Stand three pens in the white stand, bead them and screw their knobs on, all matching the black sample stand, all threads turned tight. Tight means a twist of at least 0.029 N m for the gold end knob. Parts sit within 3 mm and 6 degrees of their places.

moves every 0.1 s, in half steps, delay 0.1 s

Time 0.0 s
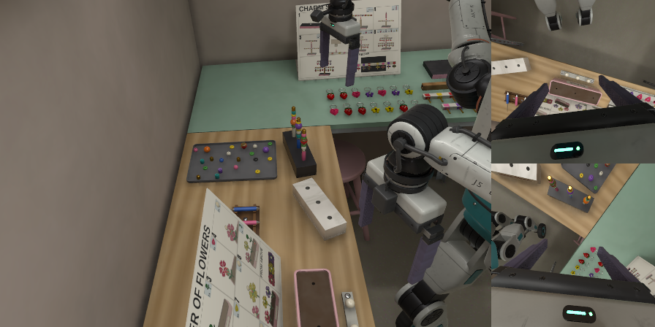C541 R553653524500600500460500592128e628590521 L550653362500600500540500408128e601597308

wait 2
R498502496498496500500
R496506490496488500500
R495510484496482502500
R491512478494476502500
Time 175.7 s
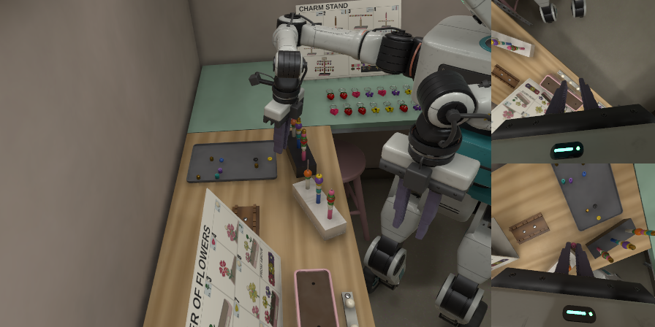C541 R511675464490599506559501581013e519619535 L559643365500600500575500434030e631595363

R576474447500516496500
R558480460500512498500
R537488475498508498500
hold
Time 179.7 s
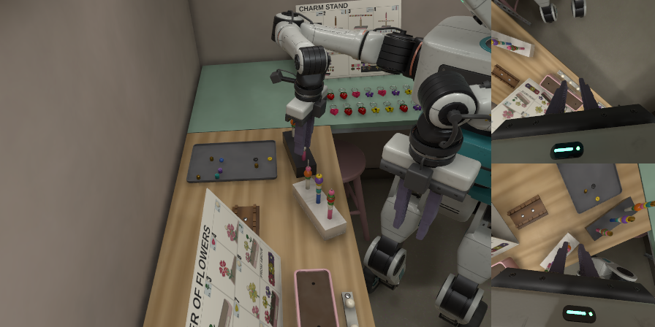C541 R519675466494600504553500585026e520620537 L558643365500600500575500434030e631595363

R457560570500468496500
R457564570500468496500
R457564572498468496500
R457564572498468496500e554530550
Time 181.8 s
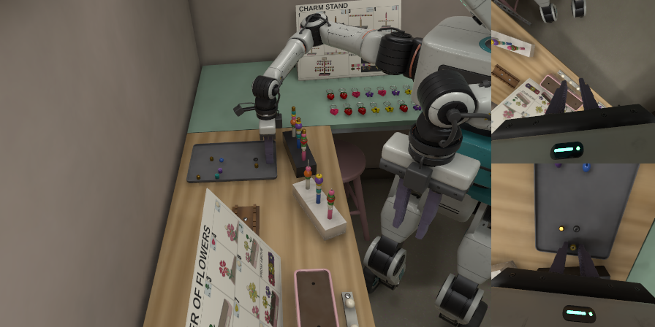C541 R499713500500600500503500600026e542631560 L558643365500600500575500434030e631595363

hold
hold
hold
R500500500500500500474
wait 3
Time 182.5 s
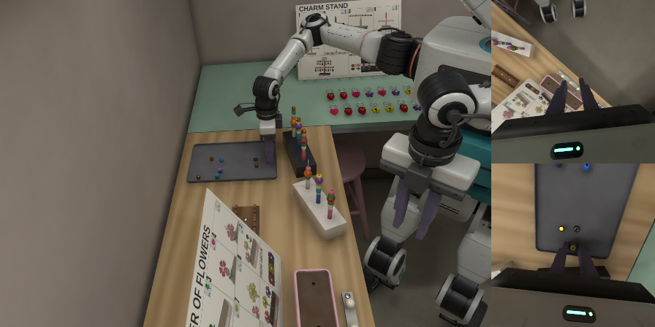C541 R499713500500600500503500600015e542631560 L559643365500600500576500434030e631595363

hold
hold
R500490500
R500472500
R506454492500502500500
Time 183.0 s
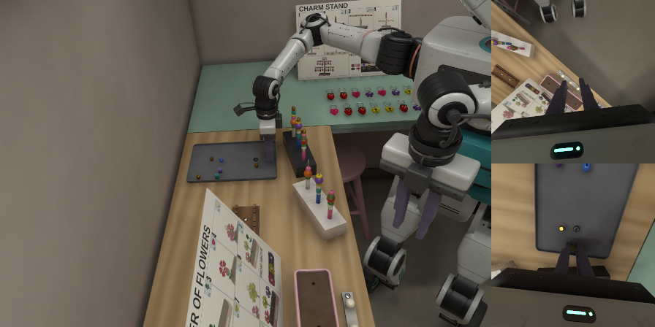C541 R499712500500600500503500600015e542631560 L558643365500600500576500434030e631595363

R513442478500508498500
R520438461500518498500
R530440443500526500500
R537442431502530500500
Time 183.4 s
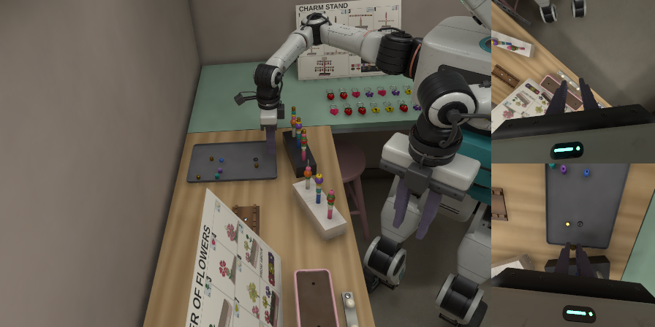C541 R501700496500600499510501599015e541631560 L559643365500600500576500434030e631595363

R539442429500532498500
R539442429500532498500
R539442429500532498500
R539442429498532498500
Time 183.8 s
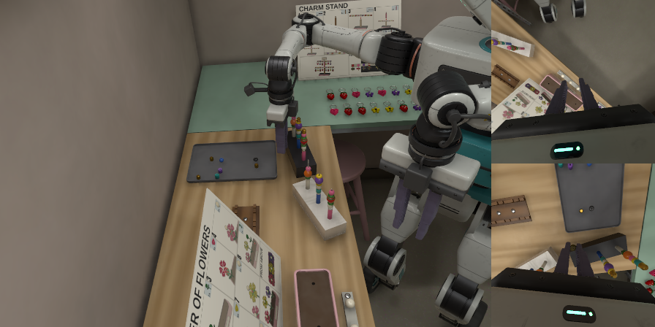C541 R511686479500600501536500593015e529626549 L559643365500600500576500434030e631595363

R539442429498532500500
R537446433500530500500
R532456439500528498500e464466441
R528470449498524498500e476468453
